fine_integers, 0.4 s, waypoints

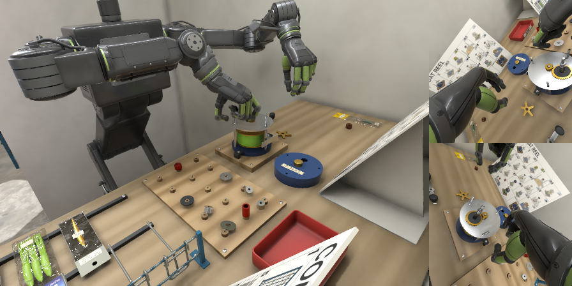R 496 88 125, 0 1 -100, 79 61 0, 26, tips 16 18 106, 17 75 108, 6 44 74, -10 40 66, -21 39 59. L 529 291 171, -1 1 -100, -91 42 1, 20, tips 15 -29 124, 24 -64 125, 6 -64 125, -10 -40 66, -21 -39 60. Base. Camera 919 -343 408, -67 55 -49, 66 75 -7
49590,8838,12497,-13817,-28165,-65,2612,1644,1837,10643,1661,7512,10780,620,4387,7385,-975,4040,6625,-2128,3918,5933,52898,29069,17129,16939,-26444,-175,1998,1507,-2938,12410,2357,-6438,12528,627,-6433,12514,-989,-4044,6594,-2108,-3881,5978,0,0,0

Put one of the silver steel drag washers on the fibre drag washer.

53961,-104,4393,-14517,-27779,-60,2608,1631,1906,10659,1663,7521,10779,622,4393,7365,-1018,3975,6562,-2103,3915,5928,53564,29063,17216,16985,-26470,-151,2038,1433,-2892,12397,2358,-6432,12529,634,-6473,12553,-992,-4049,6540,-2083,-3872,5976,-1,16,3
